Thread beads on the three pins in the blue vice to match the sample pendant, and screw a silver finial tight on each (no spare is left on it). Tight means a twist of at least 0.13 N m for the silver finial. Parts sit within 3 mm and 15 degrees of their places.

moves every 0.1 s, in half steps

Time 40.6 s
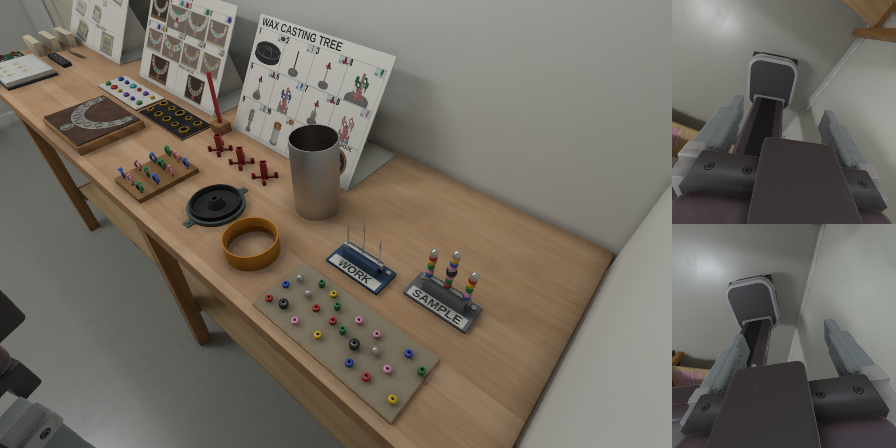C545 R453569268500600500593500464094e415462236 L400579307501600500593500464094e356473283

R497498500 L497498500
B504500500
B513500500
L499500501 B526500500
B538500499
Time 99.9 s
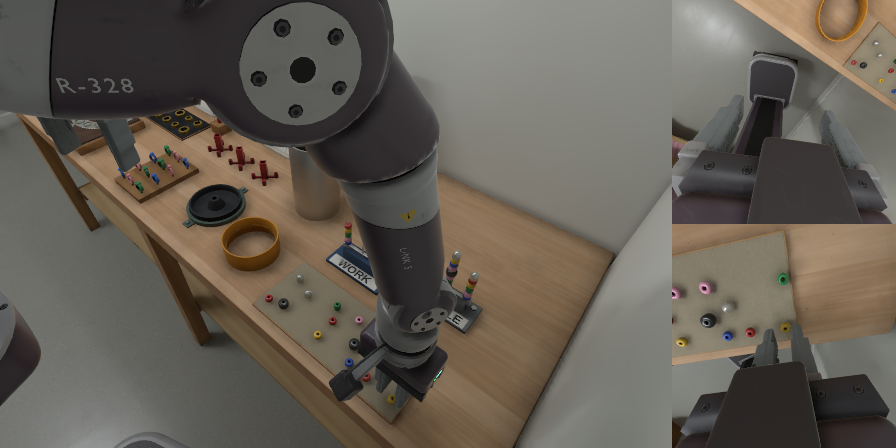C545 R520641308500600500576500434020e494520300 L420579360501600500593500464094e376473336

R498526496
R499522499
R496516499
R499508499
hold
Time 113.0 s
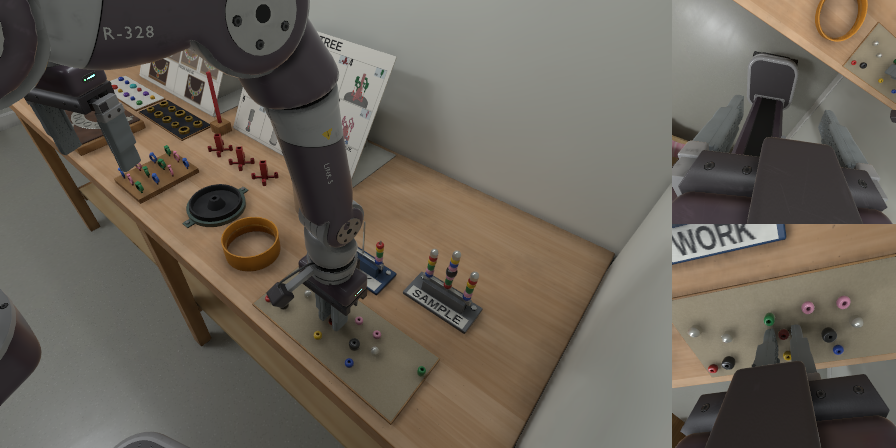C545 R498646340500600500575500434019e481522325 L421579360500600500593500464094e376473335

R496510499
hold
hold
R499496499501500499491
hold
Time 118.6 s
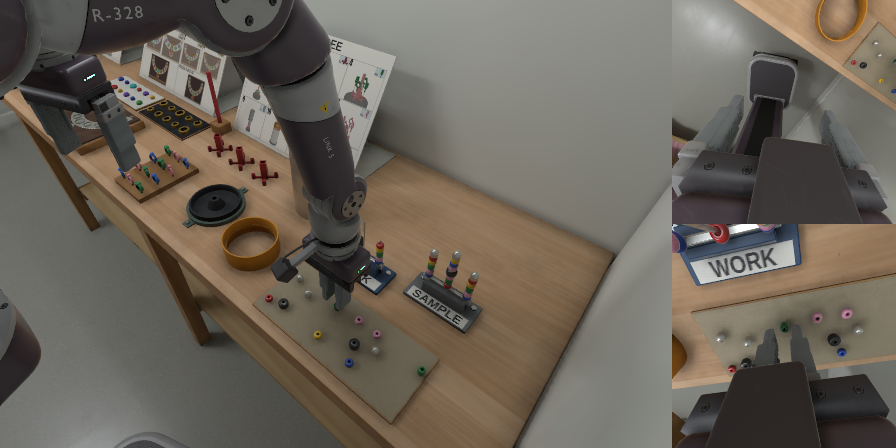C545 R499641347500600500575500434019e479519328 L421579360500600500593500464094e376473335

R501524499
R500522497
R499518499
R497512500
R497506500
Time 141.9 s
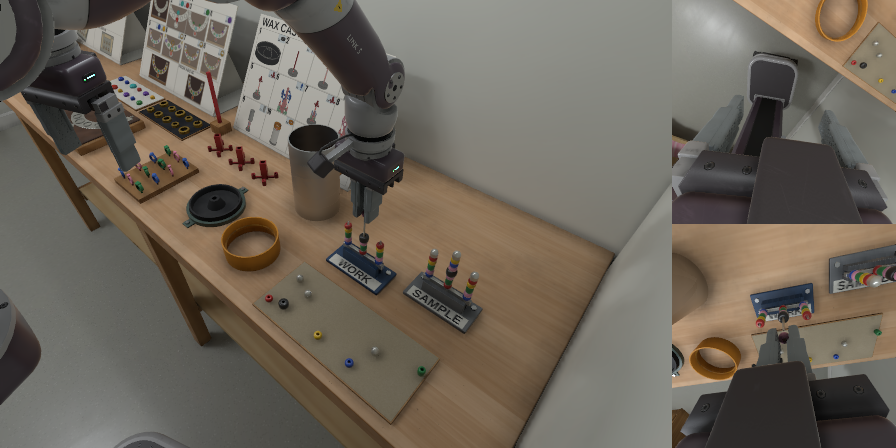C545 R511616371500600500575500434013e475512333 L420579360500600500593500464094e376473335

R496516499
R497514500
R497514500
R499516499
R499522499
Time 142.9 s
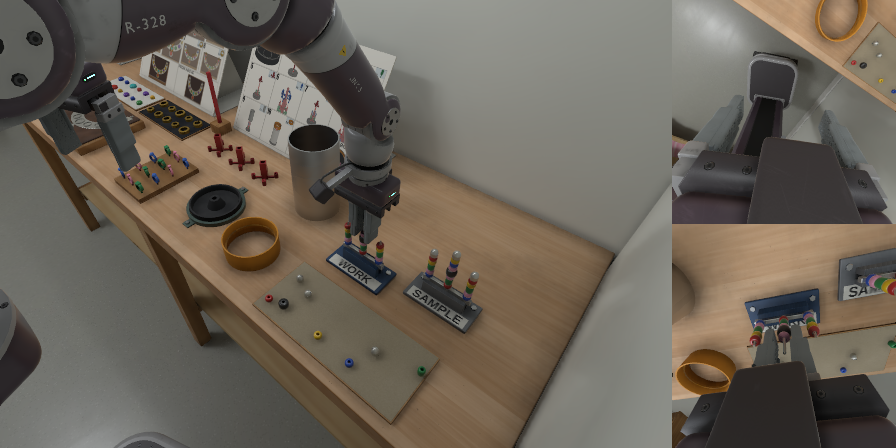C545 R511627371500600500575500434019e477521335 L421579360500600500593500464094e376473335

hold
hold
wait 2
R490492490
R479486478
R470480456
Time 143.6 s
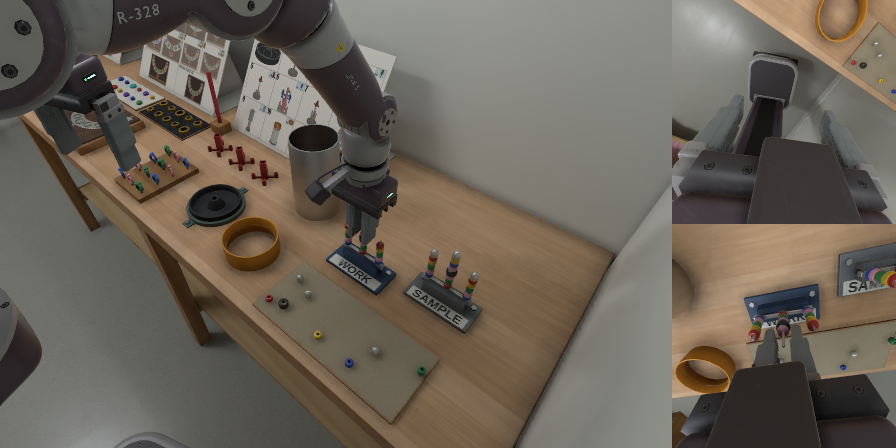C545 R509626369500600500575500434019e476518334 L421579360500600500593500464094e376473335

R467480433
R475492419
R486508410
R494518407
R495522405
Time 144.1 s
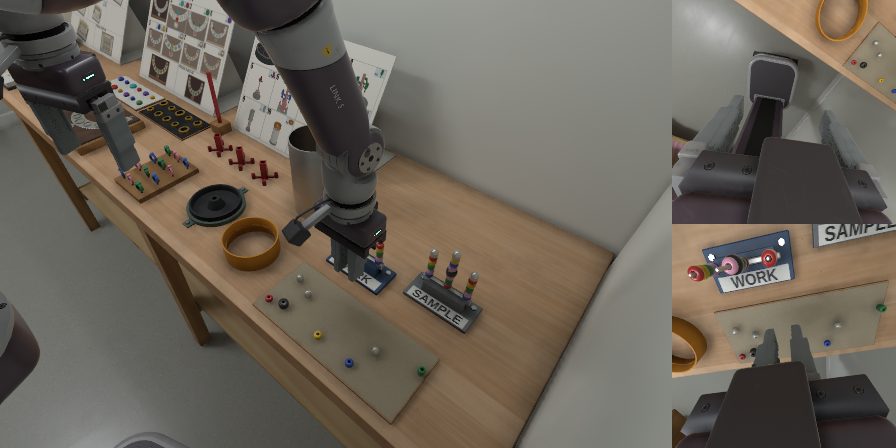C545 R504626348500600501575500434019e478509324 L420579359500600500593500464094e376473335

R498526408
R499532411
R497538418
R498542429
R498538452
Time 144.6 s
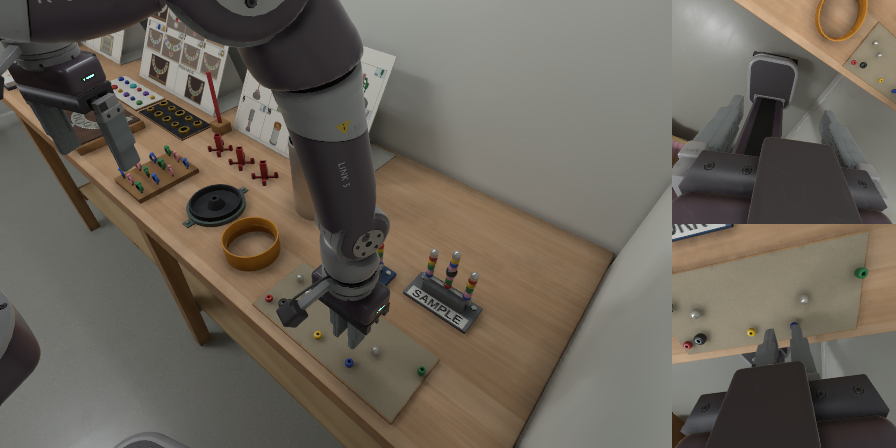C545 R504636325500600500575500434019e485513313 L420579359501600500593500464094e376473336

R498528476
R497514492
R497502497500500500500
hold
R497498497
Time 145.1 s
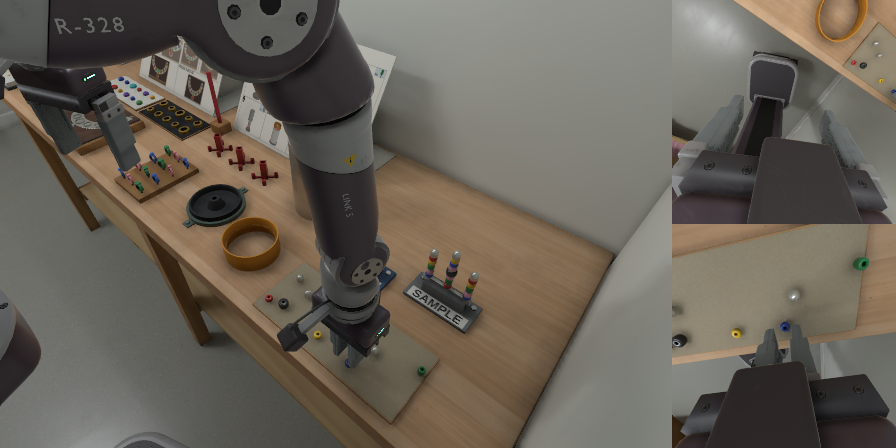C545 R505640322500600500575500434019e487516312 L420579360501600500593500464094e376473336

R497500497
R499510499
R499520499
R499524499
R499522499
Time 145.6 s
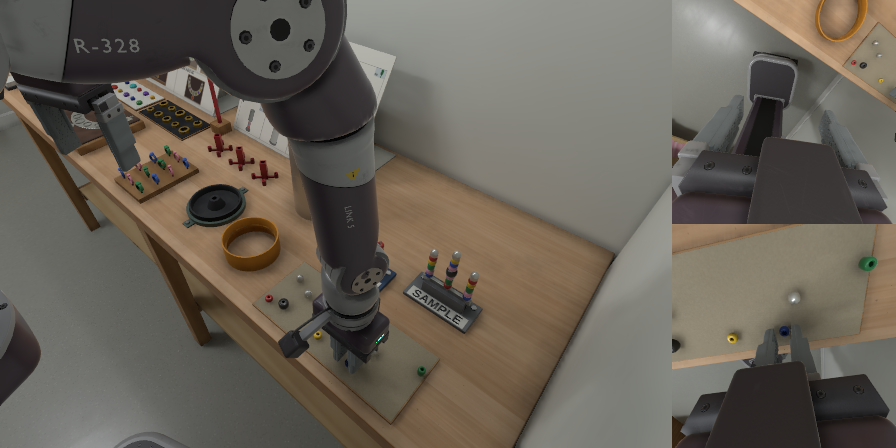C545 R505645321500600500575500434019e488520312 L420579360501600500593500464094e376473336

R499516499
R499508499
R497502497
hold
hold
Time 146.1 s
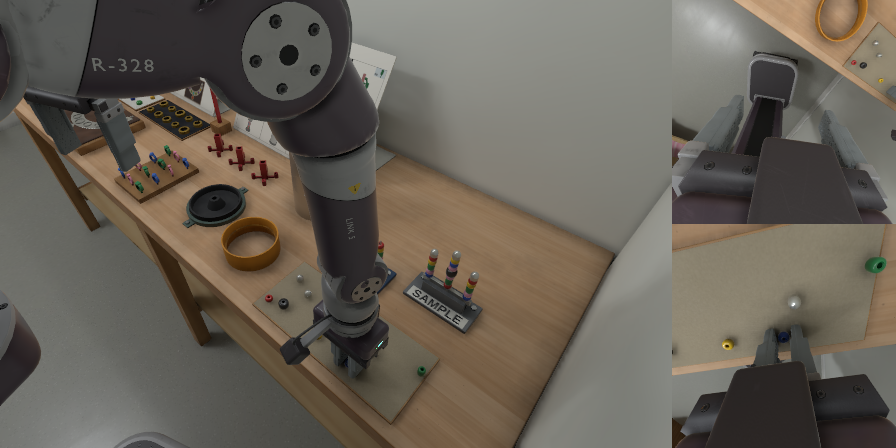C545 R505648321500600500575500434019e488523312 L420579360501600500593500464094e376473335

R497498500500500500491
hold
hold
hold
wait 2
R499482499
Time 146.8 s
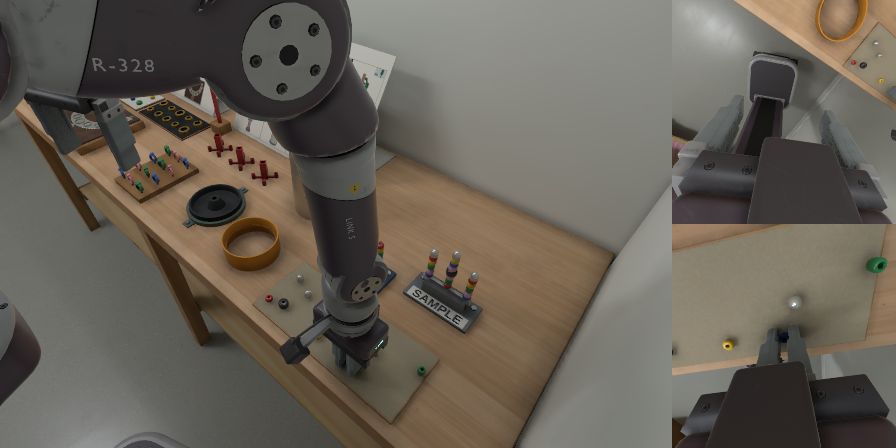C545 R505647321500600500575500434013e488523312 L420579360500600500593500464094e376473335

R497460503
R496436516
R495418534
R493418557
R495426575
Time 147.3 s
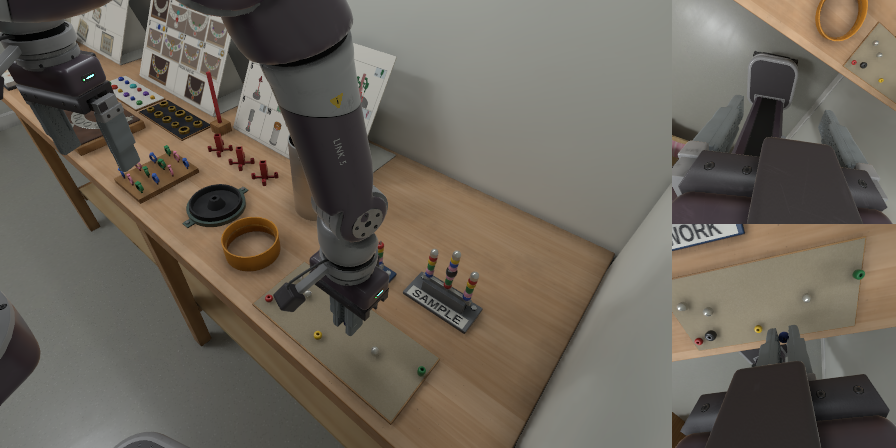C545 R504629331501600500575500434013e482508315 L420579359500600500593500464094e376473336

R499436589
R503446596
R505456597
R509462602
R517472601
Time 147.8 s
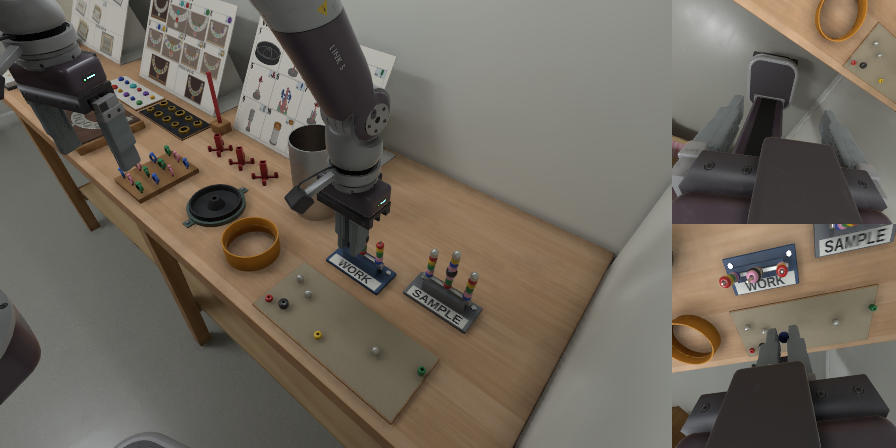C545 R505616358500600500575500434013e474504326 L420579360500600500593500464094e376473335

R523482595501500499500
R523492569
R520496543
R512498519
hold
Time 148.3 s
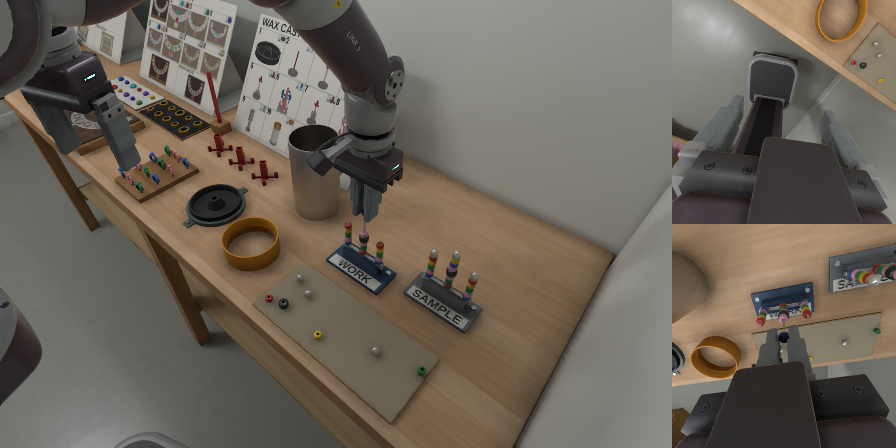C545 R511615371500600500575500434013e475511333 L421579360500600500593500464094e376473335

hold
hold
R497506500
R497516500
R497518500
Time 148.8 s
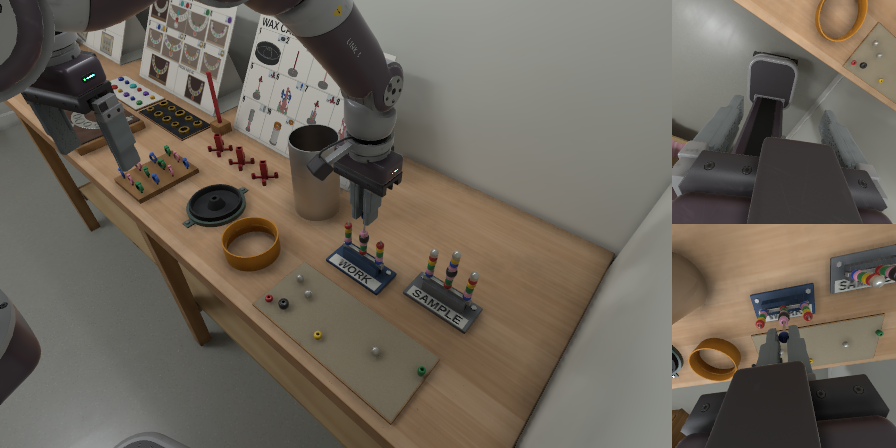C545 R510617371500600500575500434013e475513333 L420579360500600500593500464094e376473335

R497514500
R496514499
R497516497
R497518500
R497518500
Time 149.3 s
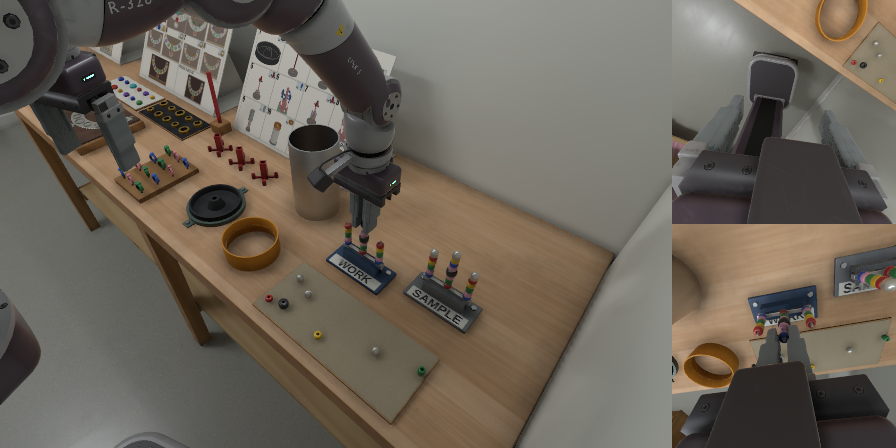C545 R510622371500600500575500434013e476516334 L420579360501600500593500464094e376473335

R497516500
R499512499500500500510
R499504499500500500506
R497500500
hold
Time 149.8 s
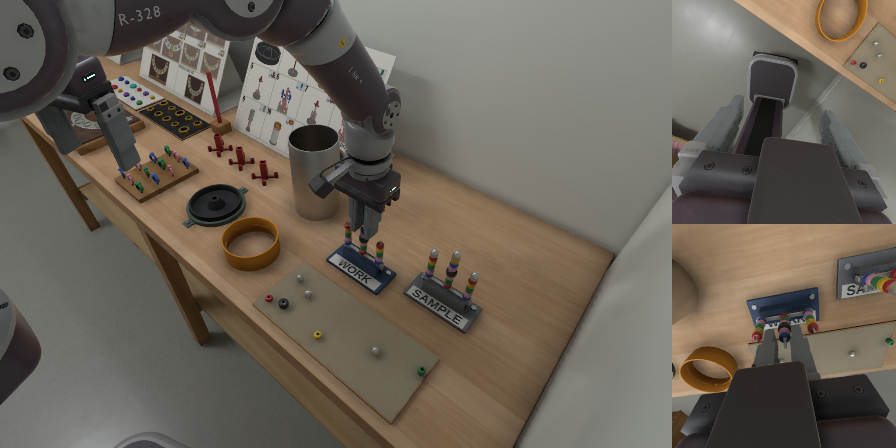C545 R510625372500600500575500434019e477519334 L420579360501600500593500464094e376473335

hold
hold
R490492488
R478484474
R463482452
R453486434
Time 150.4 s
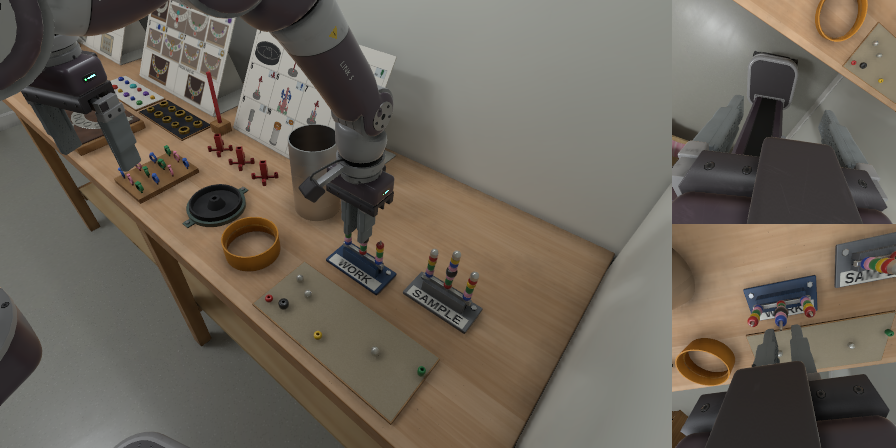C545 R506623366500600500575500434019e475513332 L421579360500600500593500464094e376473335

R451500418
R456518412
R462532412
R465542415
R466550425
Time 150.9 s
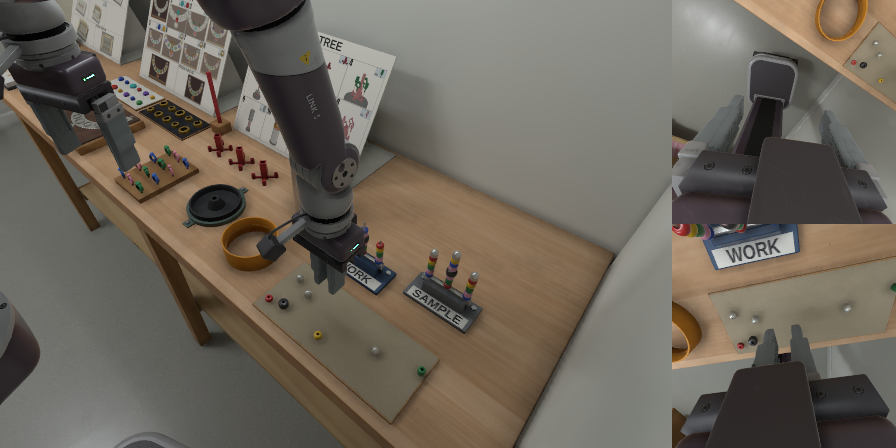C545 R497628345500600500575500434019e475508324 L420579359500600500593500464094e376473335

R470554436
R480546460500500500500
R489532479
R494516492
hold
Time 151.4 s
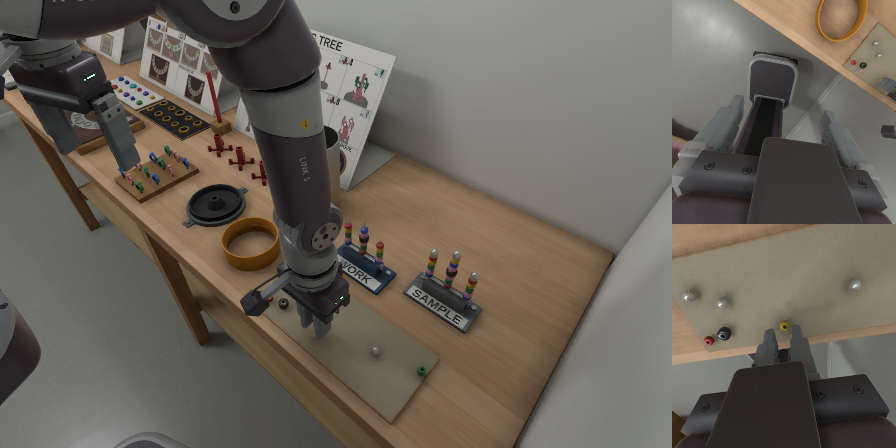C545 R492640333500600500575500434019e479515322 L420579360501600500593500464094e376473335

hold
hold
R500508497
R500522497
R499526499
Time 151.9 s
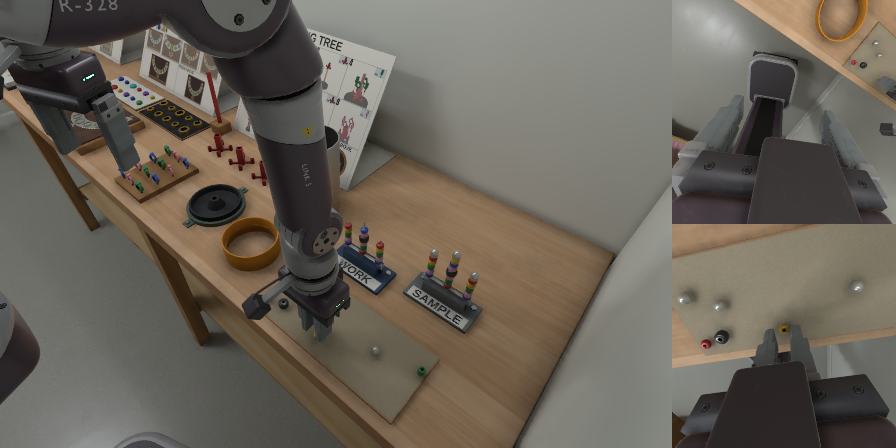C545 R492643333500600500575500434019e479518323 L420579360501600500593500464094e376473335

R499522499
R499514499
R497508497
hold
hold
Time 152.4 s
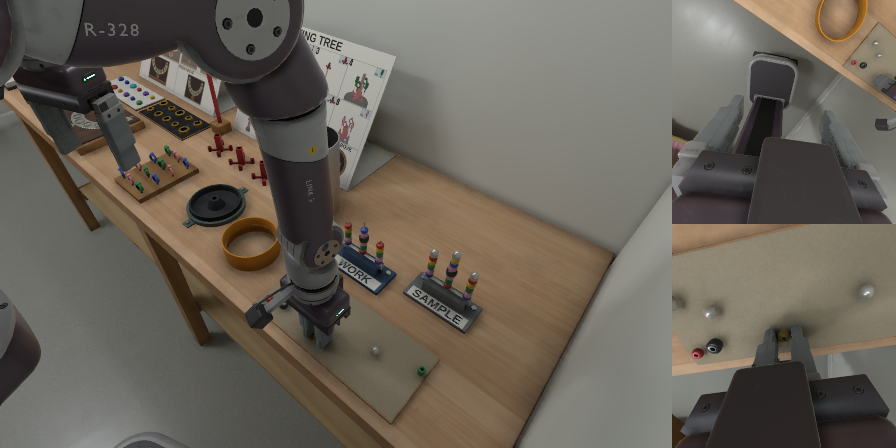C545 R492647333500600500575500434019e480522323 L420579360501600500593500464094e376473335

R497498500500500500491
hold
hold
hold
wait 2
R499484499
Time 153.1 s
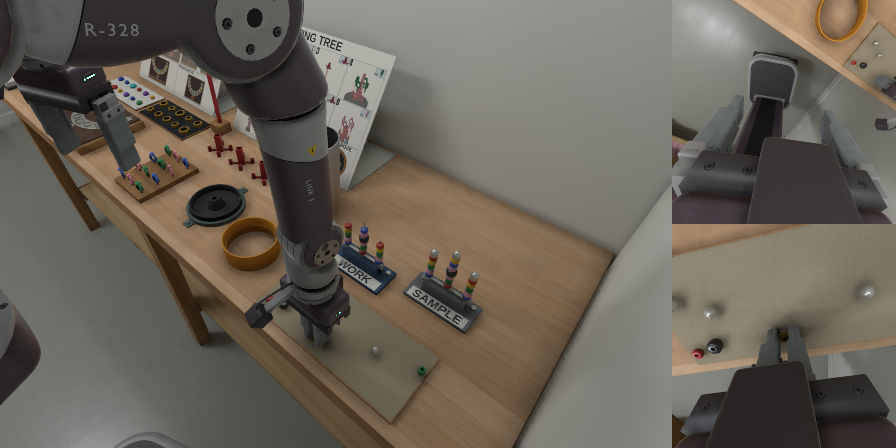C545 R492647333500600500575500434013e480522323 L420579360500600500593500464094e376473335

R499466501
R502442510
R505424518
R513418536
R517422552
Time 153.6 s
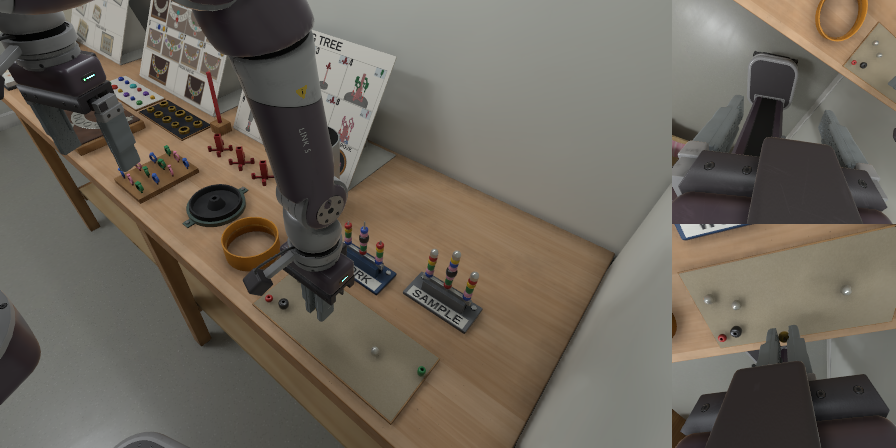C545 R494631338500600500575500434013e476508322 L420579359500600500593500464094e376473335

R523430566
R529442574500500500500
R537452581
R539462581
R542472581
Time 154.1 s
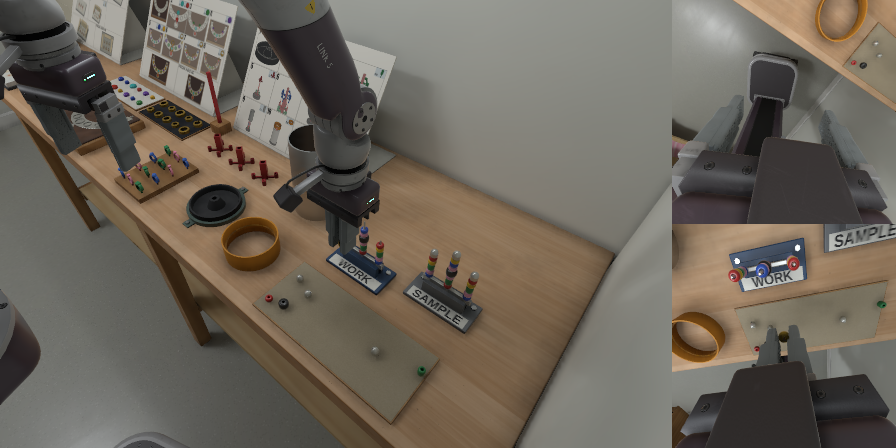C545 R502616358500600500575500434013e473504328 L420579360501600500593500464094e376473335

R542482572
R533492553
R522498532
R509498514
R500498503
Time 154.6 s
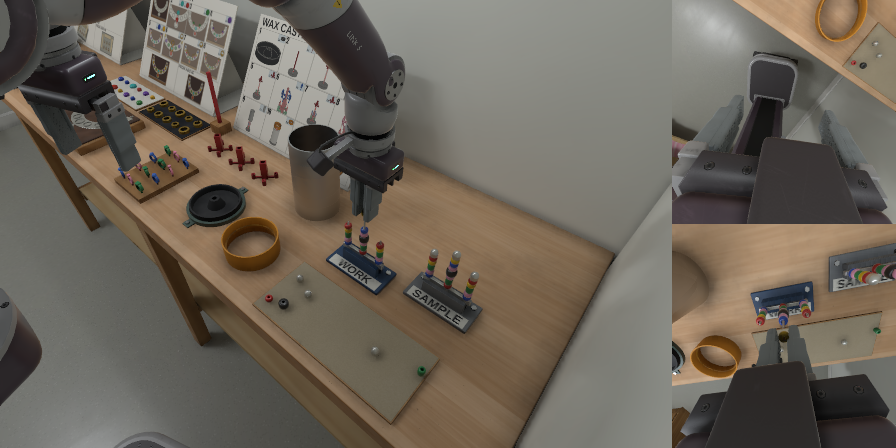C545 R510614371499600500575500434013e475511332 L421579360500600500593500464094e376473335

hold
hold
R499508499
R499518499
R497518500
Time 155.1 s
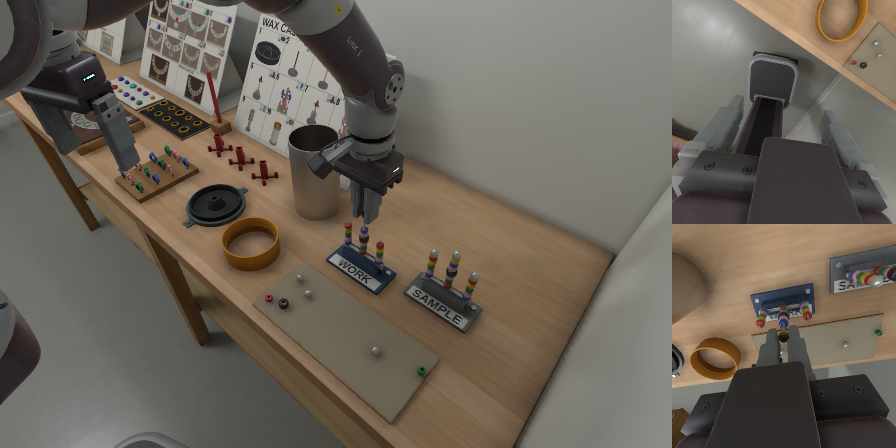C545 R511616371500600500575500434013e475513333 L420579360501600500593500464094e376473335

R497514500
R497514497
R497514497
R497514500
R497514500500500500510
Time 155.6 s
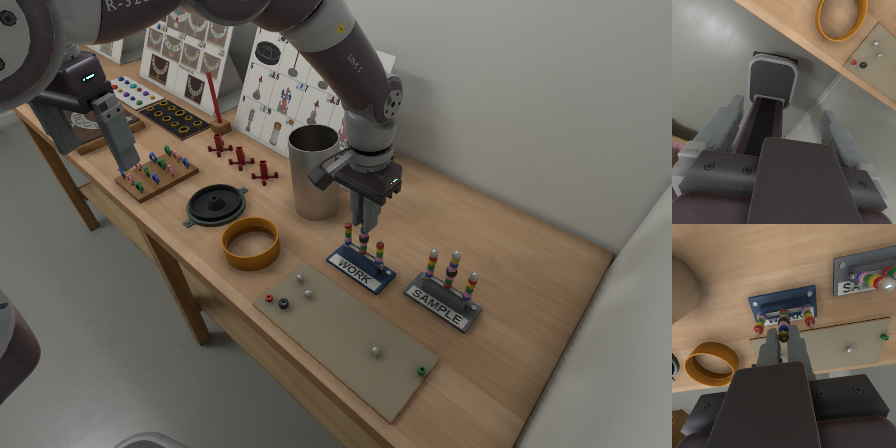C545 R510621371500600500575500434013e476516334 L420579360501600500593500464094e376473335

R499508499500500500506
hold
hold
hold
hold
hold
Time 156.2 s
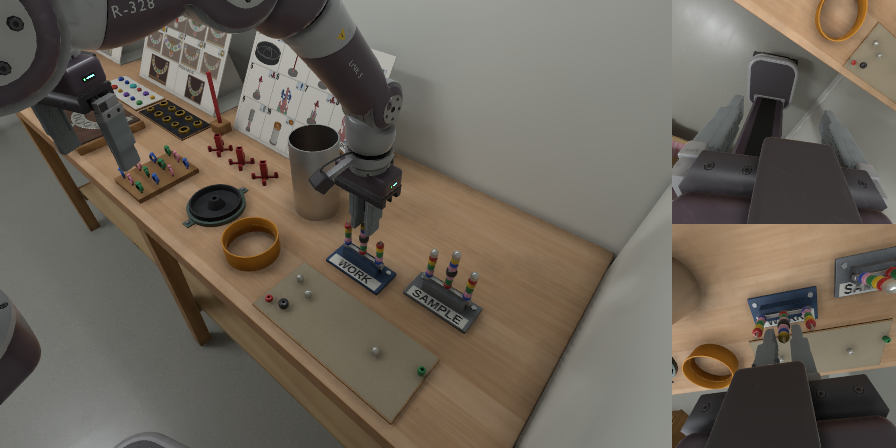C545 R511623371500600500575500434019e476517334 L420579360501600500593500464094e376473335

R487490488
R472484474
R449486463501492499500
R425496457500482500500
R411520466500474500500
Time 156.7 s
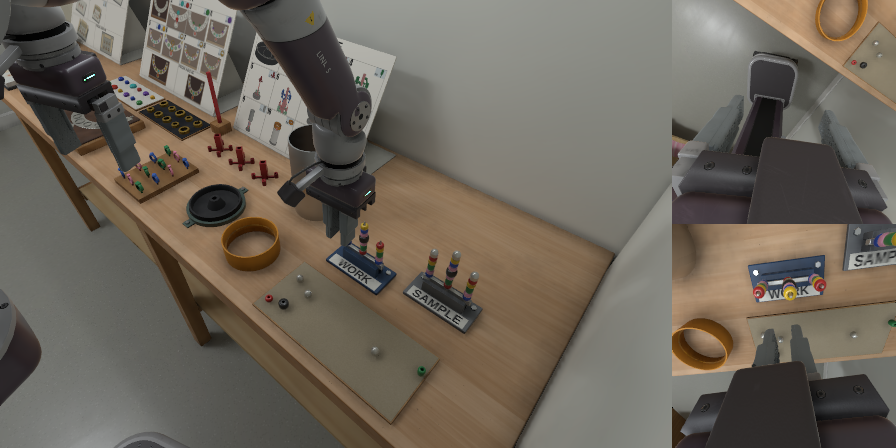C545 R498622363500600501581500441019e472508331 L420579359500600500593500464094e376473335

R412548480500468500500
R423566488499466501500
R439572492499468501500
R462560494500478500500
R483538495500488500500
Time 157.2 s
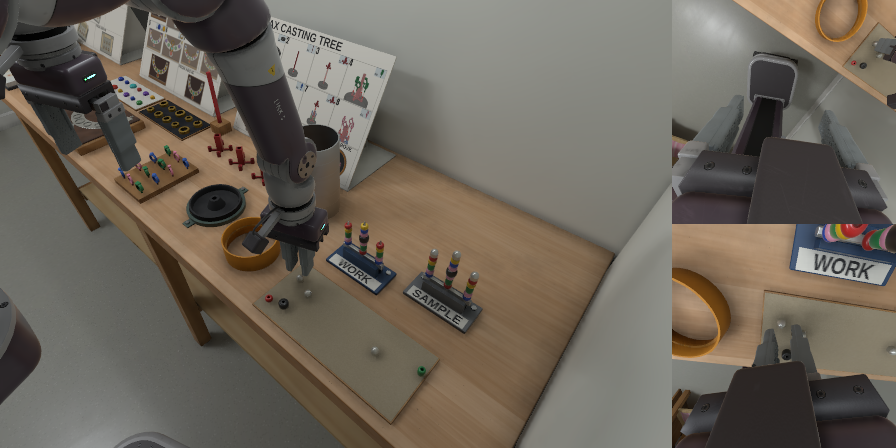C545 R483639361500600500593500464019e466516337 L421579360500600500593500464094e376473335

R491518495
hold
R497498500
hold
hold
hold
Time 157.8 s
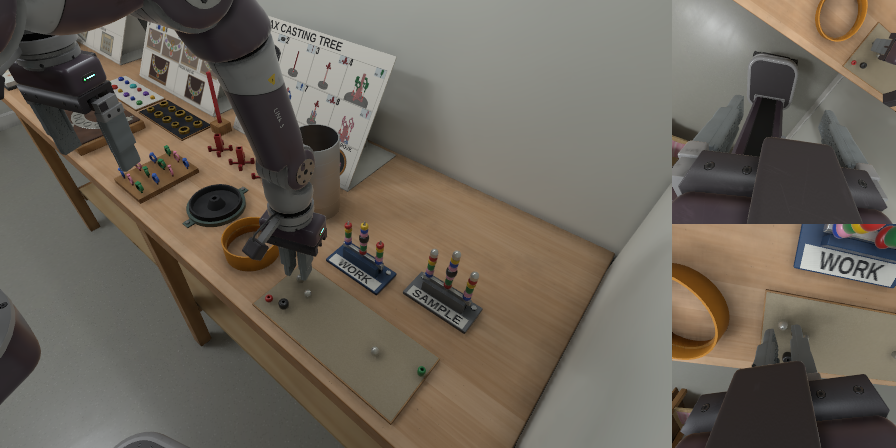C545 R482640361500600500594500465019e466519338 L420579360500600500593500464094e376473335

R499510501
R499520504
R499524504
R499522501
R497516500
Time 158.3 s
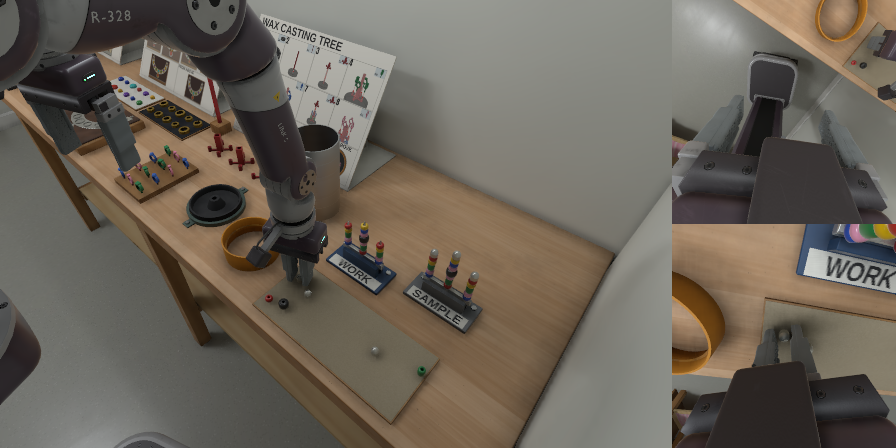C545 R482646362500600500594500465019e467524339 L421579360501600500593500464094e376473335

R499508499
R497502497
hold
R497498500
R497498500500498500490
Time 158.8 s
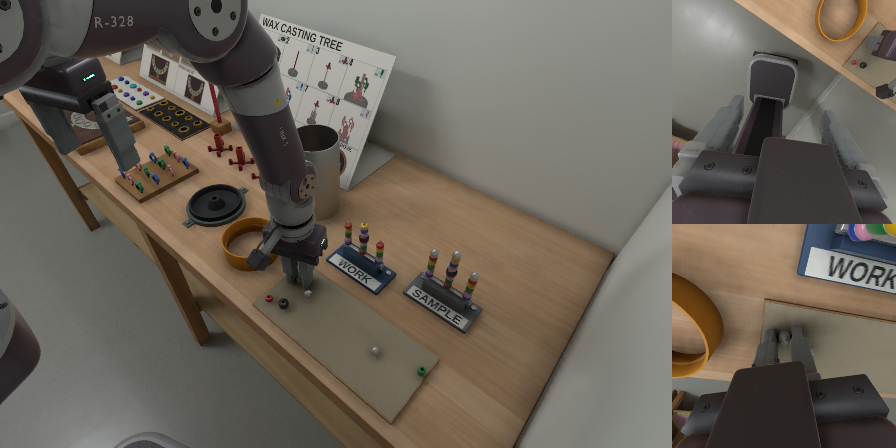C545 R482647362500600500594500465018e467525339 L420579360501600500593500464094e376473335

R499498499
R499498499
hold
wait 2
R499486499
R499470499
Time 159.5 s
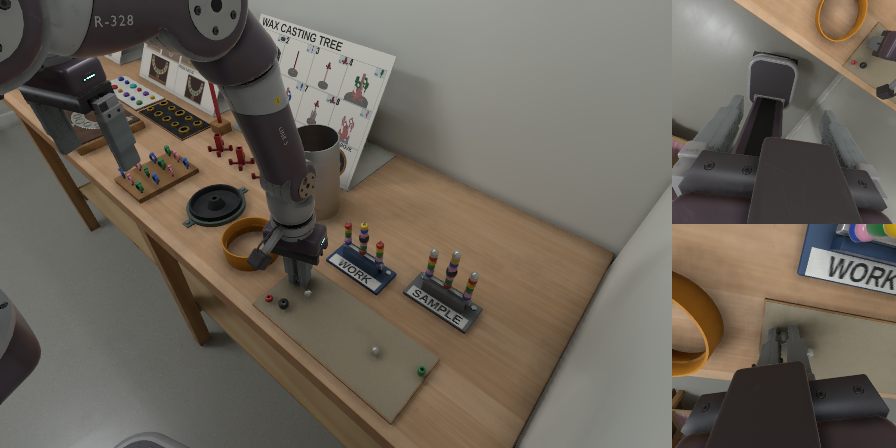C545 R482646362500600500594500466012e467524339 L420579360500600500593500464094e376473335

R501448501501492499500
R510430504500482500500
R522422509500474500500
R535420519500470500500
R549430530497470500500
